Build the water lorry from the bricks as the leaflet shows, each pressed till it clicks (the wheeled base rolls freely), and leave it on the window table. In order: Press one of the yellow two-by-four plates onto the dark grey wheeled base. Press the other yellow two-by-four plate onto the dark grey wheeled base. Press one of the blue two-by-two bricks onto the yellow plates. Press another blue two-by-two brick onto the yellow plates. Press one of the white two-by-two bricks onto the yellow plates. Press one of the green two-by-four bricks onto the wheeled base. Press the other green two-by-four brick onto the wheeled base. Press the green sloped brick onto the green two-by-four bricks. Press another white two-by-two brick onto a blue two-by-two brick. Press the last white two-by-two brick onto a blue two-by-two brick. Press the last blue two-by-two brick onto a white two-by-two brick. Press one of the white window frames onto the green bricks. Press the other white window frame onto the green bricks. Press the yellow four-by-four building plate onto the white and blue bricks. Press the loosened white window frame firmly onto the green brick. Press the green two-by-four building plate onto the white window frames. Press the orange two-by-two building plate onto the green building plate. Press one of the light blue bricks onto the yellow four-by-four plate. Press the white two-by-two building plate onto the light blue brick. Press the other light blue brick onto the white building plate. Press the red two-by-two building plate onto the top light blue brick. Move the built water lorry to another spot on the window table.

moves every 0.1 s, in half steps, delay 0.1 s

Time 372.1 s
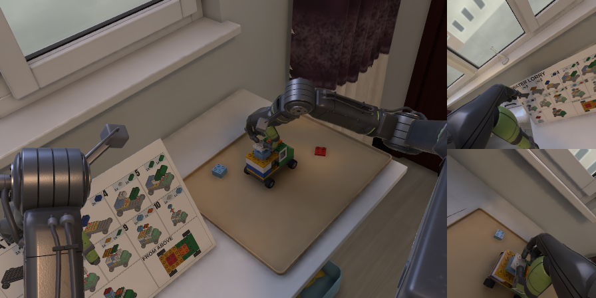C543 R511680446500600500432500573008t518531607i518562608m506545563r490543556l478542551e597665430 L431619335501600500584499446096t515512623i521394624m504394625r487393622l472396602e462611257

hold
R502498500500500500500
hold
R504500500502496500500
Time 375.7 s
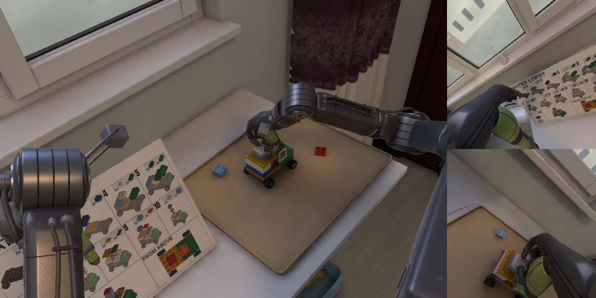C543 R511682446500600501430499572008t518531607i518562607m506545563r490543556l478542551e598665430 L431619335501600500584499446096t515512623i521394624m504394625r487393622l472396602e462611258

R502496500t500501500i500499500
Rt500498500i500502500
Rt500496500i500504500
R502494500t500495501i500505500
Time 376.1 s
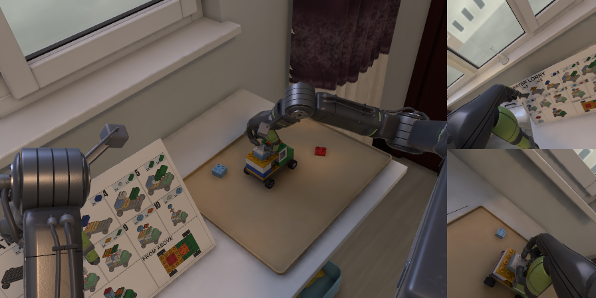C543 R511682446500600501430500572009t518530607i518563607m506545563r490543556l478542551e598665430 L431619335501600500584499446096t515512623i521394624m504394625r487393622l472396602e462611257

R502488498t500496500i499504500m500499504r500499502l501498502
R502478498t500498500m500499506r500498506l501498503
R502472500m500500507r500499505l501498505
R502468500m500500506r500499503
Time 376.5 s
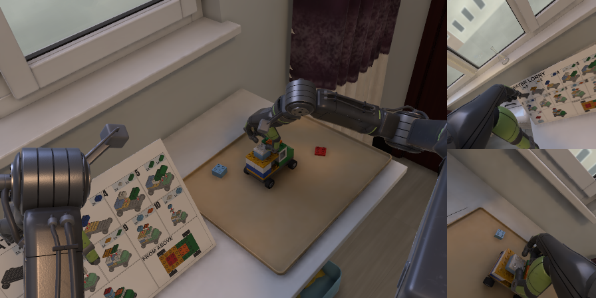C543 R511679446500600501430499572015t518525607i517568607m506544567r490541560l478540553e598664431 L431619335501600500584499446096t515512623i521394624m504394625r487393622l472396602e462611257

R502472500m500500505r500500502
R502482498m500499504r500500502l500500502
Rr500500502
Rr500500502l500500502
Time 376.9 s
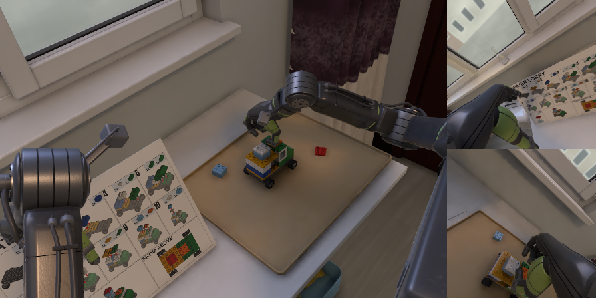C543 R511674446500600501430499572015t518525607i517568607m506543573r490541563l478539557e596663432 L431619335501600500584499446096t515512623i521394624m504394625r487393622l472396602e462611257

Rr500500502
Ri500500501l500500502
Rt500498504i499504507m500500505
Rt500488513i500516515m499502521
Rt500476517i501529516m498523542r500499501
Rt499470513i506531510m500555545l501500500
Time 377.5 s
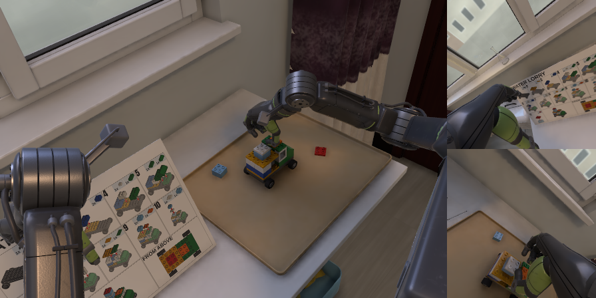C543 R511675446500600501430499572021t518522612i516573615m506542580r490541565l478539559e596663432 L431619335501600500584499446096t515512623i521394624m504394625r487393622l472396602e462611257

Rt500474504i505521502m501554530
Rt498486499i505509499m502538511
Rt498493498i503503499m501519500
hold
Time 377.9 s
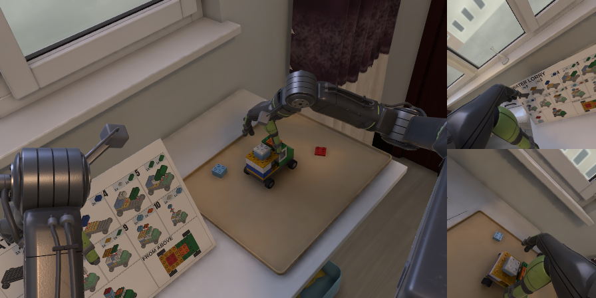C543 R511675446500600501430499572095t517491624i522605624m506597626r490540566l479539559e596663432 L431619335501600500584499446096t515512623i521394624m504394625r487393622l472396602e462611257

hold
hold
hold
hold
R490494501t500516502i500492500m500489500
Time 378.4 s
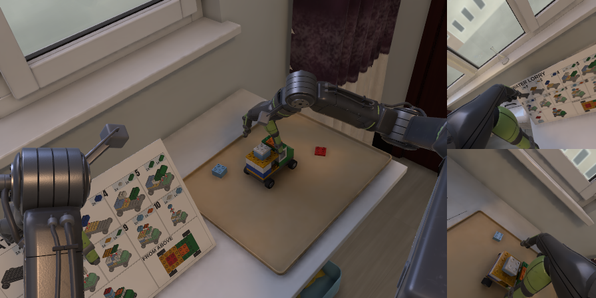C543 R511675446500600501430499572096t515488623i524602626m506606625r490540566l479539559e596663432 L431619335501600500584499446096t515512623i521394624m504394625r487393622l472396602e462611257

R474492505500498500500t500517502i500490500m500488500
R451498507500494500500t500516501m500488500
R429506512500490500500t500511500i500492499m500488500
R417512515500488502500t500511499i500490499m500488500
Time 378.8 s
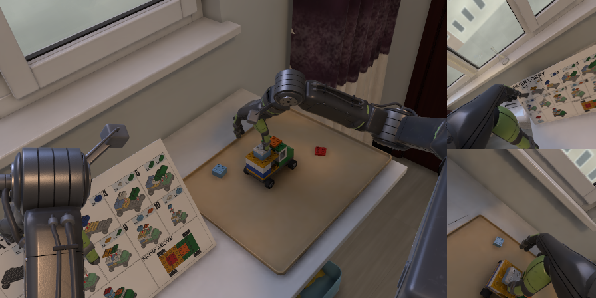C543 R503674447500600501428500570073t515505625i523592626m506593625r490540566l479539559e590662432 L431619335501600500584500446096t515512623i521394624m504394625r487393622l472396602e462611257

R415518515500486502500t500507500i500489500m500488500
R419534513500486502500t500505500i500490500m500490500
R431550512500488502500t500504500i500495500m500495500
R455564509500492502500i500496500m500496500
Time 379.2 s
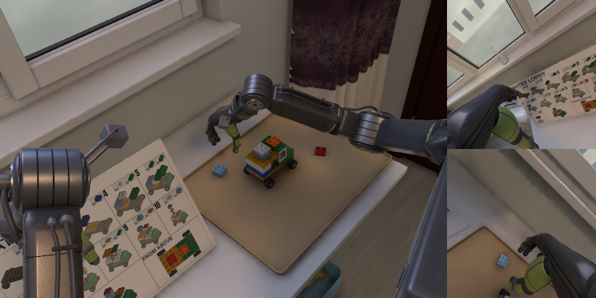C543 R485681451500600500422500562051t515514624i523579625m506579625r490540566l479539559e576661429 L431619335501600500584499446096t515512623i521394624m504394625r487393622l472396602e462611257

R478570504500496502500t500499500i500499500m500499500
R494560501t500507499i500495500m500495499r500500499l500500499
R500538500t499500500i501500500m500499500r499500500l500500501
R502516500t500509499i500496499m500496499r500500499l500500499
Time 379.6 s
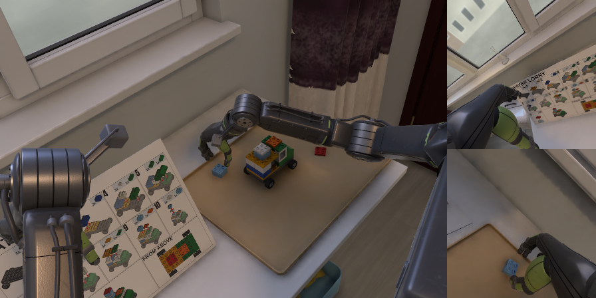C543 R480695451500600500420500560043t515518624i523576625m506576625r490540566l479539559e573664425 L431619335501600500584499446096t515512623i521394624m504394625r487393622l472396602e462611257

R504504500t500498500i500502500m500502500r500500501l500500501
hold
R502498500
hold
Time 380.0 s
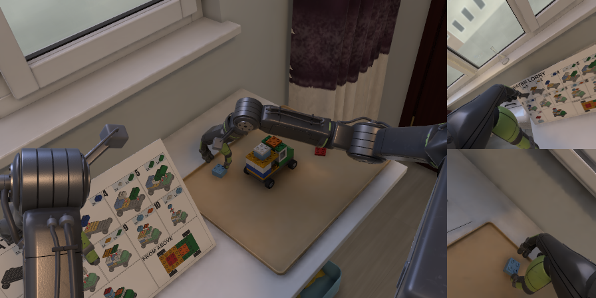C543 R480696452500600500420500560044t515518624i524576625m506576625r490540566l479539560e573665425 L431619334501600500584499446096t515512623i521394624m504394625r487393622l472396602e462611257

R502506500500498500500
R502514500
R502524498
R502528498
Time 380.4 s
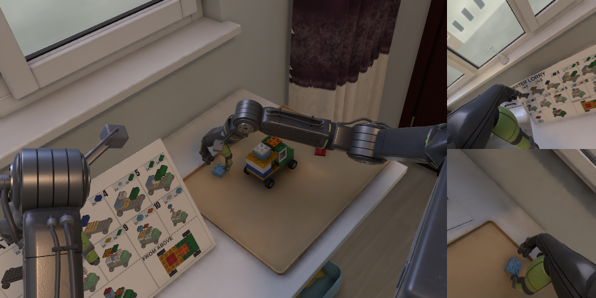C543 R480699452500600500419500559045t515517624i524577625m506577625r490540566l479539560e573666424 L431619335501600500584499446096t515512623i521394624m504394625r487393622l472396602e462611257

R502524500
R504516500
R502506500
hold
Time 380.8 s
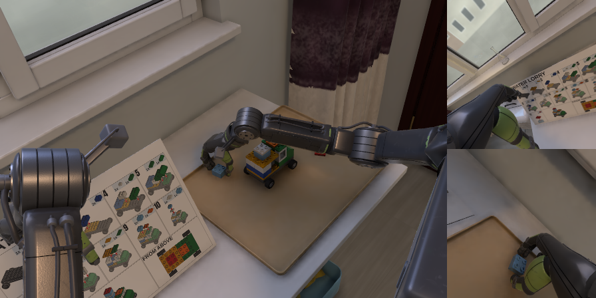C543 R480704451500600500419500559045t515517624i524577625m506577625r490540566l479539560e574668423 L431619335501600500584499446096t515512623i521394624m504394625r487393622l472396602e462611257

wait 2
Rt500505500i500495500m500496500
hold
Ri500495500
Rt500503500i500495500m500496500
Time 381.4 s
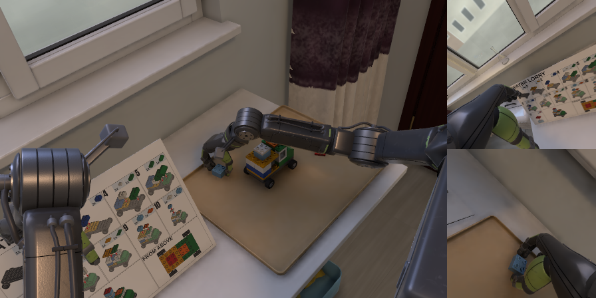C543 R480704452500600500419500559039t515520624i524573625m506574625r490540566l479539560e574668423 L431619335501600500584499446096t515512623i521394624m504394625r487393622l472396602e462611257

Rt500503500i500495500m500496500
Ri500495500
Rt500503500i500495500m500496500
Rt500499501i500499500m500496501
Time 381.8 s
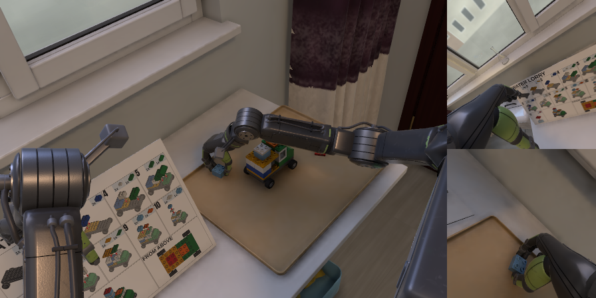C543 R480704452500600500419500559031t515523624i524568625m506570625r490540566l479539560e574668423 L431619335501600500584499446096t515512623i521394624m504394625r487393622l472396602e462611257

Ri500501500
Rt500501500i500499500m500501500
Rt501515496i499492498m500496497r500500498l500500499
Rt503529491i498485496m500489495r500500497l501500497
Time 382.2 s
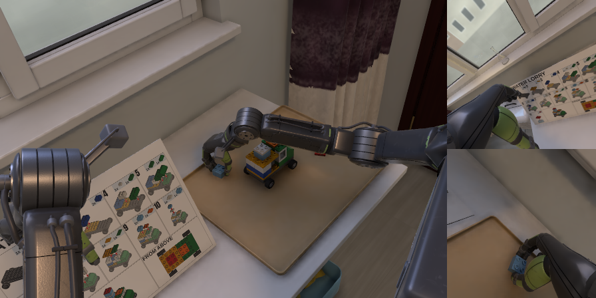C543 R480704452500600500419500559031t515522625i524568626m506567626r490540566l479539560e574668423 L431619335501600500584499446096t515512623i521394624m504394625r487393622l472396602e462611257

Rt504536486i497481493m499483493
Rr500500497
Ri498480493r500500497l501500497
hold
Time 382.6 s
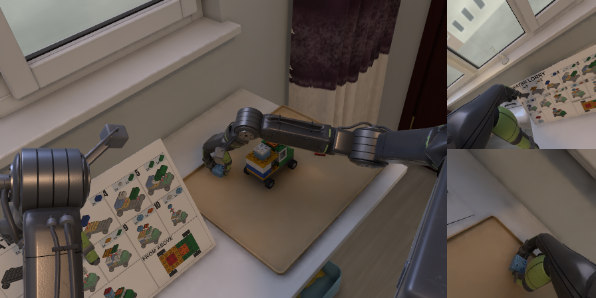C543 R480704452500600500419500559026t515526624i523566625m506566624r490540563l479539557e574668423 L431619335501600500584499446096t515512623i521394624m504394625r487393622l472396602e462611257

R502494498r500500497
R502488498r500500497l500500498
R502476500
R504464500r500501497l500500498
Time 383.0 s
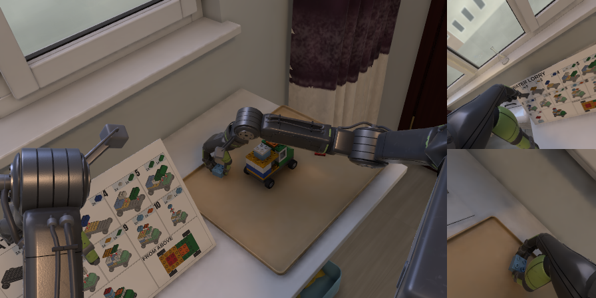C543 R480703451500600500419500559025t515526624i524566625m506566624r490540560l479539554e574668423 L431619335501600500584499446096t515512623i521394624m504394625r487393622l472396602e462611257

R514448498500502500500
R532426494500504500500e517480522
R551416490500510500500r499501499l500501499e529480525
R567418487500514500500
